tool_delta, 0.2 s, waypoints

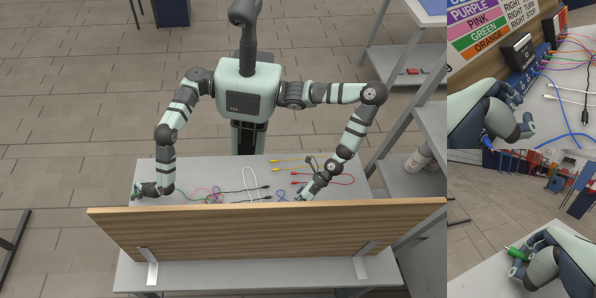R -456 1246 640, -47 86 -20, -39 0 92, 2, tips 14 29 90, 15 50 91, 6 37 54, -8 34 49. L 269 1097 549, -39 90 19, 47 1 88, 10, tips 14 -23 91, 14 -56 92, 5 -36 63, -8 -34 56. Base. Camera 1247, -2 81 59, 100 3 0

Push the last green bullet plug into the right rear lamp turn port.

R516497473502501498498t501509496i501491496m500501498r500501499 L500500500500500500501t500501500i500500500m500500500r500500500 B500500500
